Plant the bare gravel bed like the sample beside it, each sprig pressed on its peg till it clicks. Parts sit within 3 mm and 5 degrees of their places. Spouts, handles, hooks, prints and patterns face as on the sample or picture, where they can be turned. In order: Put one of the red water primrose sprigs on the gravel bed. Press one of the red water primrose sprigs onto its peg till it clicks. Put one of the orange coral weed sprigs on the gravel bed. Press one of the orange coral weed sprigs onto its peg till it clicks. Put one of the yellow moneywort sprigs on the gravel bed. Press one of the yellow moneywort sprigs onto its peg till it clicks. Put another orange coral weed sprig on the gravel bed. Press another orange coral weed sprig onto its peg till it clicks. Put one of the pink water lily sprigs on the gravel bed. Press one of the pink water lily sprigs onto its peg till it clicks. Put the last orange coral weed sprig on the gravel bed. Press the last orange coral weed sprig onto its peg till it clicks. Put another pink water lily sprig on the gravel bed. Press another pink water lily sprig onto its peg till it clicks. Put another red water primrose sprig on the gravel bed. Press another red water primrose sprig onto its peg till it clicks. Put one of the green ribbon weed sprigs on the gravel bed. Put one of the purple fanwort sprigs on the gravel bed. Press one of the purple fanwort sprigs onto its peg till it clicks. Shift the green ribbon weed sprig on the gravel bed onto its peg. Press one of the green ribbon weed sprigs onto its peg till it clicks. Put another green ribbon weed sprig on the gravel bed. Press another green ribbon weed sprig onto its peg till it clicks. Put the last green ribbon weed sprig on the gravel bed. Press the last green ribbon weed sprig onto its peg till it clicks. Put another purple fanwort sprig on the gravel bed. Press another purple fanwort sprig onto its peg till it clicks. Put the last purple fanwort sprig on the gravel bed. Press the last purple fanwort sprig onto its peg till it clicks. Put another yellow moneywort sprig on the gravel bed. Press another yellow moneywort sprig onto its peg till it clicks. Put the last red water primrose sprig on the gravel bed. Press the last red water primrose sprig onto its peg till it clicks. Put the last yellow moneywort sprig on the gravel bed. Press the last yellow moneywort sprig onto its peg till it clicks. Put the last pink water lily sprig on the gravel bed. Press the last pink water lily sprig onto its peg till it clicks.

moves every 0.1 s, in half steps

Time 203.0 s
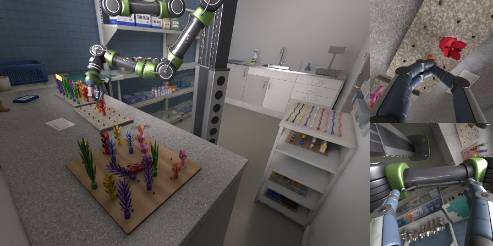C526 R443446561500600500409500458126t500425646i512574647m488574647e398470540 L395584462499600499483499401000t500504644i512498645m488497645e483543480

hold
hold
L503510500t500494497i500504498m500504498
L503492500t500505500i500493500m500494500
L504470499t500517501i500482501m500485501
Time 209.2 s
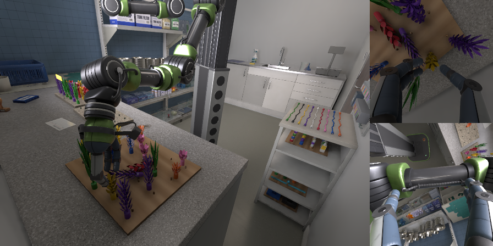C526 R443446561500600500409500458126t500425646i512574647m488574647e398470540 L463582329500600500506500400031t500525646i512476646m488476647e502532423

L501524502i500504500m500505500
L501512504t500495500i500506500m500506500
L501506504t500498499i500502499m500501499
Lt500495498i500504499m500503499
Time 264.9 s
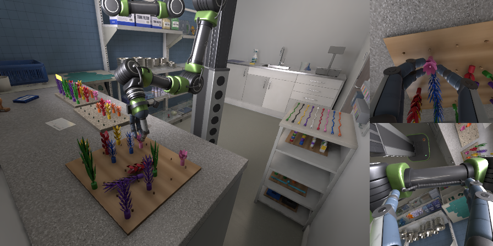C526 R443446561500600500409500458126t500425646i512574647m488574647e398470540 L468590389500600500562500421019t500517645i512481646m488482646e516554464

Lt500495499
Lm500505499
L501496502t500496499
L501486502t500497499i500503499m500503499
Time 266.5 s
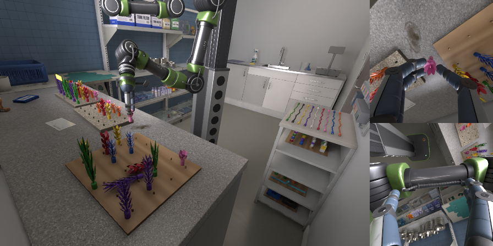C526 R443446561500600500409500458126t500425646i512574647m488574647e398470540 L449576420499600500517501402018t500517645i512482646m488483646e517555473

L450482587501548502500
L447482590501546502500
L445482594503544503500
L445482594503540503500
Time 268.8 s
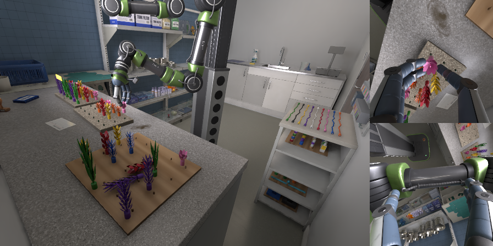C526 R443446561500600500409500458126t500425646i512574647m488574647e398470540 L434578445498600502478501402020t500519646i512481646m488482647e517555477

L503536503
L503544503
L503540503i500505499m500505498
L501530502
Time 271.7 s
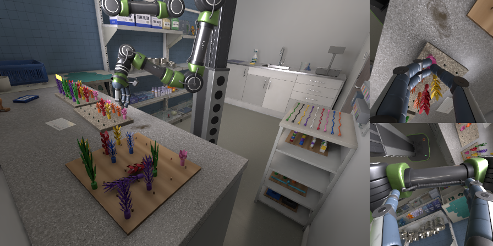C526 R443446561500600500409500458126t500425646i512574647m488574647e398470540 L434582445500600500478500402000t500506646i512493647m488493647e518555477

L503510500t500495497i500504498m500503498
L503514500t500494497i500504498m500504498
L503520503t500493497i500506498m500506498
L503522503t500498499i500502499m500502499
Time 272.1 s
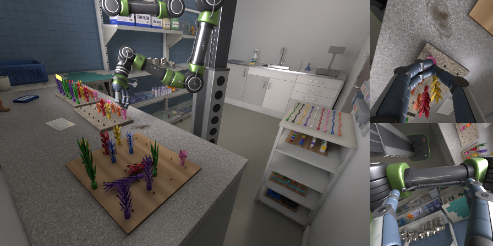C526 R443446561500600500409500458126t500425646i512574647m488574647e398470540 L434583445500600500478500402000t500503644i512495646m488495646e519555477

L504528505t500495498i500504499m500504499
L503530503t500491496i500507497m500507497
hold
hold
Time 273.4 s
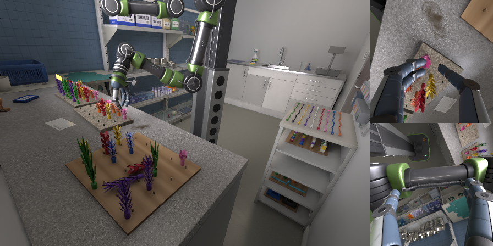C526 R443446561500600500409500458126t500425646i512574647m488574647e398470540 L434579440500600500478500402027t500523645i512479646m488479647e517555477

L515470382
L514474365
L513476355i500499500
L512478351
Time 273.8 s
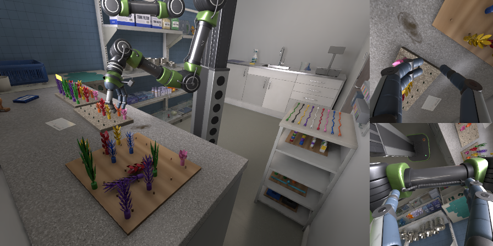C526 R443446561500600500409500458126t500425646i512574647m488574647e398470540 L436575419500600501478501402033t500526646i512476647m488475647e512554472

L514476352
L514476352497502500500
L515476356
L514476362
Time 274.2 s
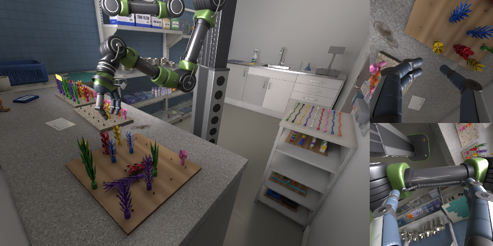C526 R443446561500600500409500458126t500425646i512574647m488574647e398470540 L438572396500600501477501403033t500526646i512476647m488475647e506551462

L513478373
L513484389
L510500417
L507516448
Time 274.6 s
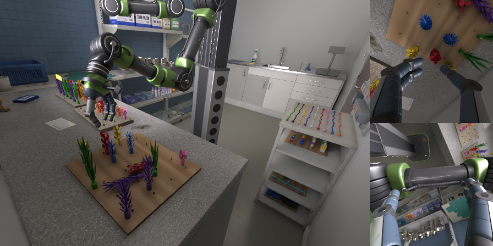C526 R443446561500600500409500458126t500425646i512574647m488574647e398470540 L439571379501600501477501403033t500526646i512476647m488475647e501547452

L504522473
L502522490
L502516499
hold
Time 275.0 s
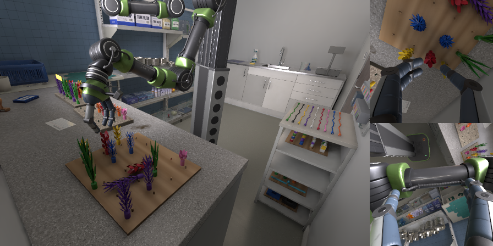C526 R443446561500600500409500458126t500425646i512574647m488574647e398470540 L440574377500600500477500403033t500526646i512476647m488475647e501547451

hold
L501502502
hold
hold
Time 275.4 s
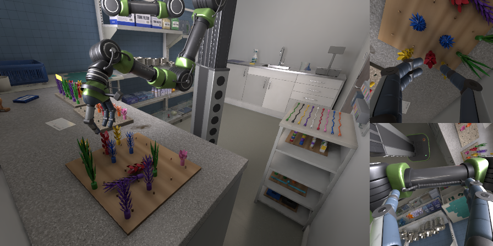C526 R443446561500600500409500458126t500425646i512574647m488574647e398470540 L440575377500600500477500403033t500526646i512476647m488475647e502547451

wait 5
L501496504
hold
hold
L501498502
hold
hold
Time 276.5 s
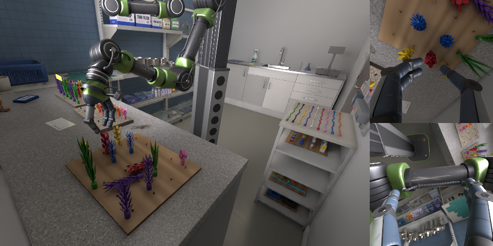C526 R443446561500600500409500458126t500425646i512574647m488574647e398470540 L439574377500600500477500403033t500526646i512476647m488475647e502547451

L503512500
L503526500
L503540500
L503544500t500495500i500505500m500505500
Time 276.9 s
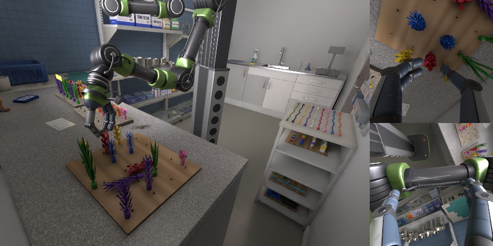C526 R443446561500600500409500458126t500425646i512574647m488574647e398470540 L440579377500600500477500403033t500526646i512476647m488475647e502548452

L501538502i500506500m500506500
L503530503t500494500i500506500
Lt500494500i500506500m500506500
L503510503t500497499i500502499m500502499
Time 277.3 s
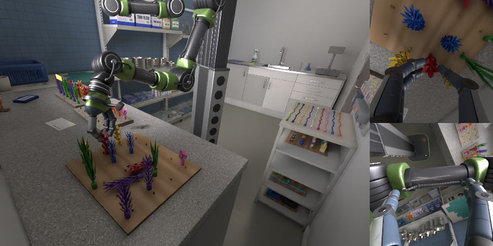C526 R443446561500600500409500458126t500425646i512574647m488574647e398470540 L440583377500600500477500403022t500520646i512481647m488481647e503548453

Lt500495498i500504498m500504498
Lt500494497i500505498m500505498
hold
Li500505499m500505499
hold
Lt500495499i500505499m500505499
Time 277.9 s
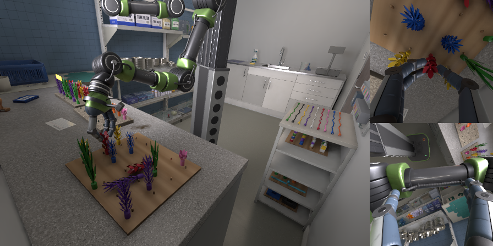C526 R443446561500600500409500458126t500425646i512574647m488574647e398470540 L440583377500600500477500403018t500518644i512483646m488482646e503548453

L501498502
L501488502
L501472502
L501448507
L498428517
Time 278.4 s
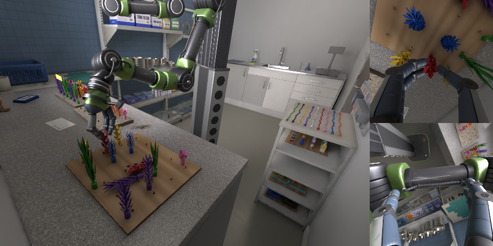C526 R443446561500600500409500458126t500425646i512574647m488574647e398470540 L440580377500600500477500403018t500518645i512484646m488483646e503548453

L493414539
L486408565
L478414593503502500500
L473426615
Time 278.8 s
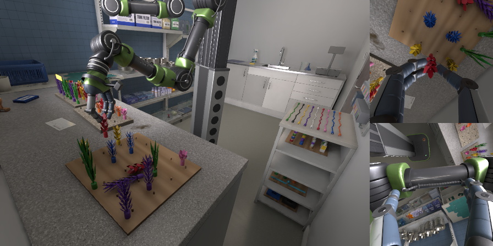C526 R443446561500600500409500458126t500425646i512574647m488574647e398470540 L438567385500600500477500403017t500518645i512484646m488483646e501548454

L470444631
L469458639
L467468643503500500500
L467476643504500499500
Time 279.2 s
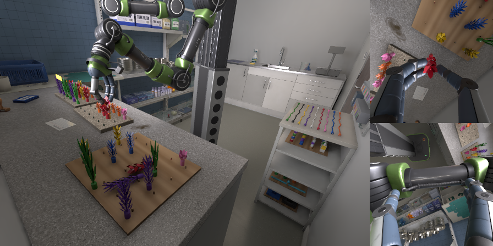C526 R443446561500600500409500458126t500425646i512574647m488574647e398470540 L432559406500600500476500403017t500518645i512484646m488483646e499549461

L467486643
L469500636504502499500t500495499i500504499m500505499
L474520617
L481542593
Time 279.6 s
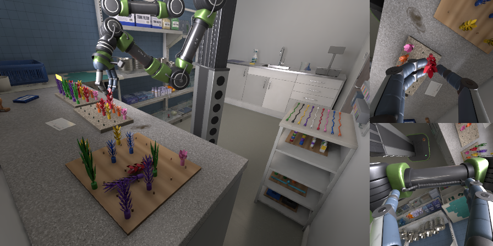C526 R443446561500600500409500458126t500425646i512574647m488574647e398470540 L427559427500600502476502403017t500517645i512484646m488483646e499550468

L488554561
L495558532
L499548514t500494498i500505498m500506498
L501536504
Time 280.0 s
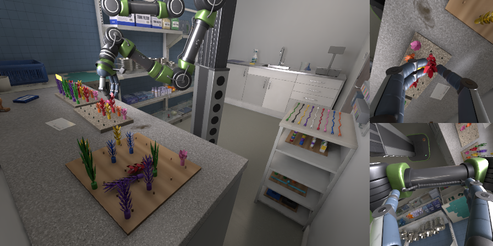C526 R443446561500600500409500458126t500425646i512574647m488574647e398470540 L425567435501600503476503403017t500517645i512484646m488483646e503552472

L501522502
L503514500
hold
hold
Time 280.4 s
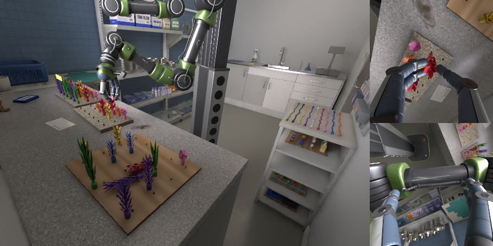C526 R443446561500600500409500458126t500425646i512574647m488574647e398470540 L425570435500600503476503403016t500517645i512484646m488483646e504552472

hold
hold
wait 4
L500522500
L500542500
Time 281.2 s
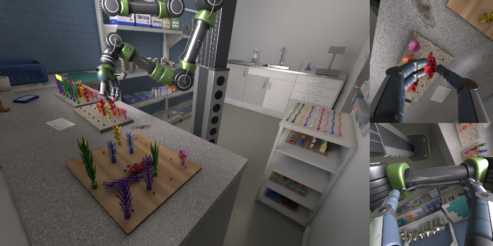C526 R443446561500600500409500458126t500425646i512574647m488574647e398470540 L425572435500600503476503403016t500517645i512484646m488483646e504552472

L500552500
L501544502
L501530502
L501522502
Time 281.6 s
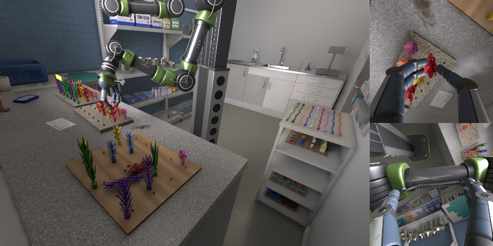C526 R443446561500600500409500458126t500425646i512574647m488574647e398470540 L425579435500600503476503403016t500517645i512484646m488483646e507553473

hold
hold
hold
hold
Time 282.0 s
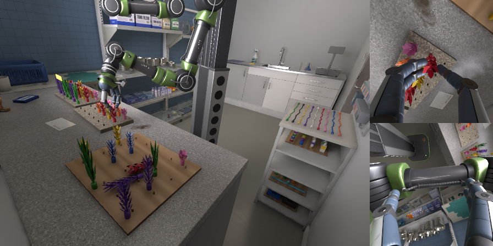C526 R443446561500600500409500458126t500425646i512574647m488574647e398470540 L425580435500600503476503403018t500518645i512484646m488483646e507553473

L504500502t500495499i500503500m500505499
Lt500498500i500501500m500502500
L504502502t500500499i500500499m500500499
L504500502t500502499i500499499m500499499
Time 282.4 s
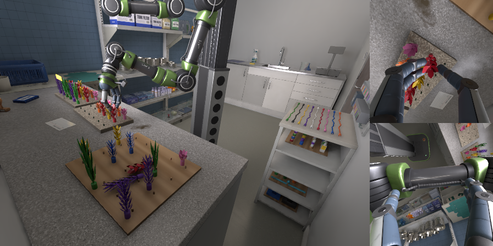C526 R443446561500600500409500458126t500425646i512574647m488574647e398470540 L425580435500600503476503403021t500519645i512482646m488481647e508553473

L503488500t500503499i500497499m500497499
L503472500t500504500i500496500m500496500
L502460499i500496500
L503456500498500501500t500497501i500503501m500503501
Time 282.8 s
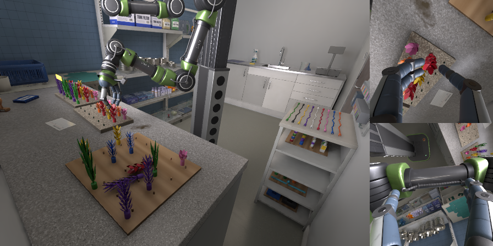C526 R443446561500600500409500458126t500425646i512574647m488574647e398470540 L425576435500600503476503403028t500523645i512479646m488478646e507553473

L501464502t500497501i500503501
L503474503497500500500t500496500i500504500m500505500
L501484502496500501500t500495500i500505500m500506500
Lt500495500i500505500m500506500
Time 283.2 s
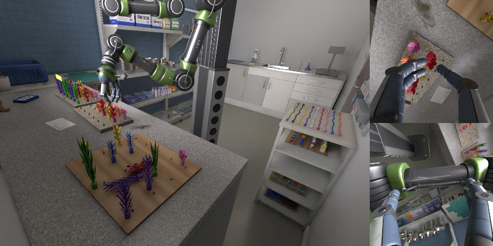C526 R443446561500600500409500458126t500425646i512574647m488574647e398470540 L425572435500600501476501403017t500518645i512484647m488484647e505552473

Lt500495500i500505500m500506500
Lt500495500i500505500m500506500
L503500500t500495500i500505500m500506500
L503502500t500495500i500505500m500506500
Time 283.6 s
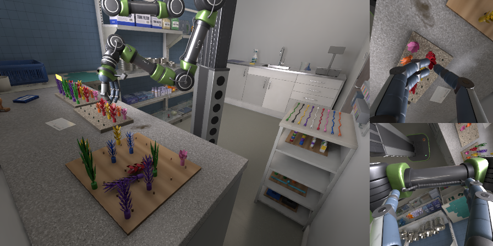C526 R443446561500600500409500458126t500425646i512574647m488574647e398470540 L425572435500600501476500403005t500512646i512489647m488491647e505553473

L503506500t500495500i500505500m500506500
L503508500t500495500i500505500
L501508502t500499499i500501499m500502499
L501510502t500495498i500504498m500505498
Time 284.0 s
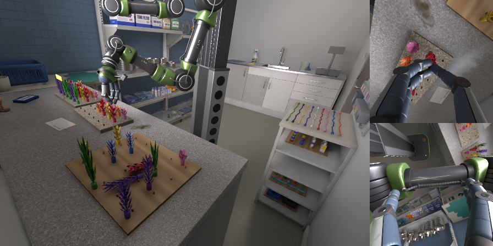C526 R443446561500600500409500458126t500425646i512574647m488574647e398470540 L425574435500600501476500403000t500508645i512494646m488495647e506553473

L503514503499500498500t500492496i500507497m500507496
L503520503t500490495i500508497m500509496
L504522505t500494498i500505499m500506498
L504526505t500492497i500505498m500507498
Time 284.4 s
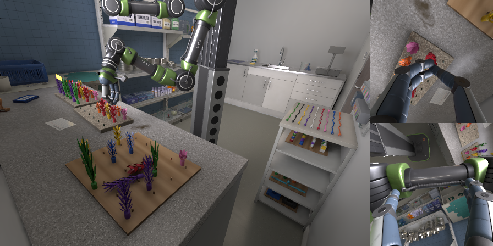C526 R443446561500600500409500458126t500425646i512574647m488574647e398470540 L425575435500600500476500403000t500505644i512497645m488498645e506553473

L504526502i500505498
hold
hold
hold
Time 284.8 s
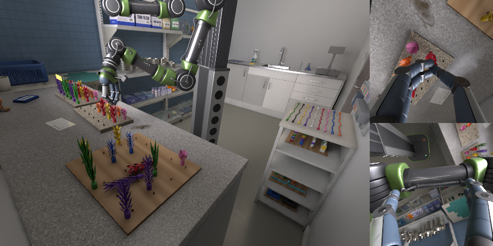C526 R443446562500600500409500458126t500425646i512574647m488574647e398470540 L425575435499600499475499403000t500504644i512497645m488498645e507553473

L504510502t500495498i500502499m500504499
L504494499t500505500i500493500m500493500
L509480492502498499500t500517502i500484502m500485501
L519466479500494500500t500519502i500484501m500479501
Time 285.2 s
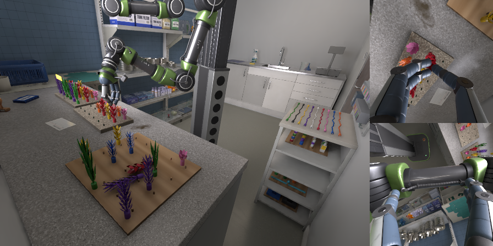C526 R442446561500600500409500458126t500425646i512574647m488574647e398470540 L425574434500600500476500403007t500513645i512488646m488490646e506553473

L537462457500488500500t500517501i500484501m500482501
L557468433500482500500
L573476412500474500500t500504500
L580482399500466500500
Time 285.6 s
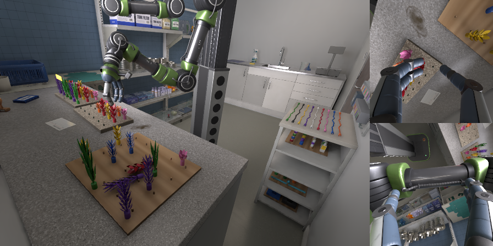C526 R443446561500600500409500458126t500425646i512574647m488574647e398470540 L434569424500600500486500401033t500526645i512476646m488476646e507553471

L584486390500460500500
L584486390500456500500
L583486393500454500500
L581484397499454498500
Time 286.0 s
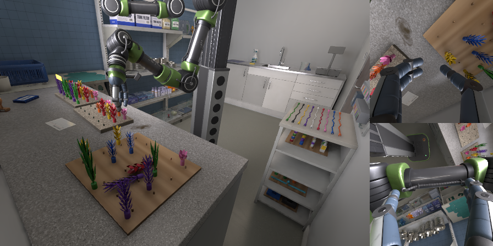C526 R443446561500600500409500458126t500425646i512574647m488574647e398470540 L447567407499600501510501400033t500526645i512476646m488476646e509553466

L580486401499454498500
L578486403499454498500
L577486404499454498500
L575486402499454498500
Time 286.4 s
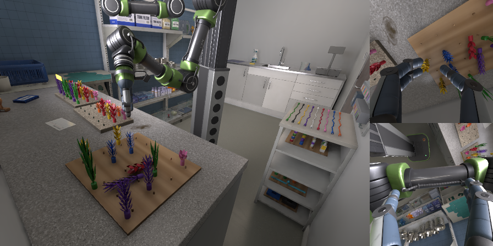C526 R443446561500600500409500458126t500425646i512574647m488574647e398470540 L459565391500600501534501406033t500526645i512476646m488476646e508551460

L577486401499454498500
L580486399500454500500
L583484396498454501500
L583484393497454500500
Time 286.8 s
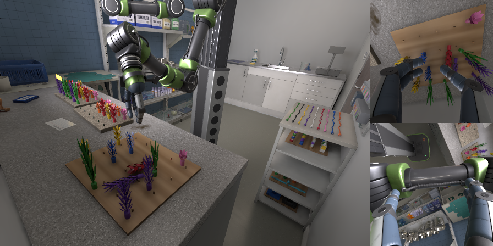C526 R443446561500600500409500458126t500425646i512574647m488574647e398470540 L471563375499600501557501418033t500526645i512476646m488476646e507549451

L583484393499458498500
L581484397499462498500
L575486405499470498500
L565490418499476498500
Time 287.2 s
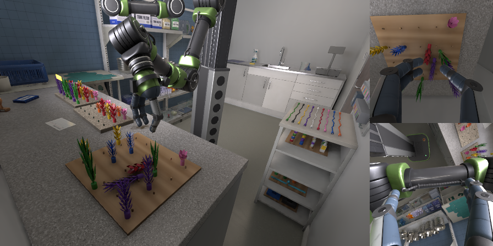C526 R443446561500600500409500458126t500425646i512574647m488574647e398470540 L483561358500600501572501431033t500526645i512476646m488476646e507544440

L548504442497484500500
L531518465498490501500
L516526485
L508522494
